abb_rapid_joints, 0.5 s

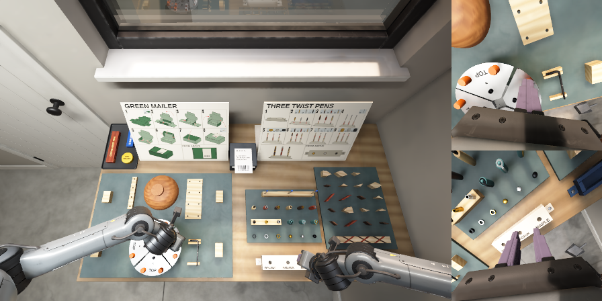R joints 26 69 -98 126 -31 -52 -35, 121 -280 980, 0 0 -100, -46 -89 0, 27. L joints 19 47 -75 113 -58 -55 -78, 200 191 948, 0 0 -100, -50 -87 0, 0. Torso joints 785. Base. Head 0 69. Camera 216 0 1812, 36 0 -93, 0 -100 0
T_ROB_R: MoveAbsJ [26.2,69.5,-98.1,126.2,-30.8,-51.6,-34.8], vmax, fine, tool0;
T_ROB_R: g_MoveTo 27.4;
T_ROB_L: MoveAbsJ [18.7,47.5,-75.0,112.5,-58.4,-55.1,-78.3], vmax, fine, tool0;
T_ROB_L: g_MoveTo 0.0;
Set_torso [785.2];
Set_base [0.0,0.0,0.0];
Set_head [0.0,68.7];

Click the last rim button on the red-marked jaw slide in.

T_ROB_R: MoveAbsJ [26.3,69.6,-98.1,126.4,-30.9,-51.6,-34.7], vmax, fine, tool0;
T_ROB_L: MoveAbsJ [13.9,51.6,-80.1,119.3,-48.5,-60.9,-81.8], vmax, fine, tool0;
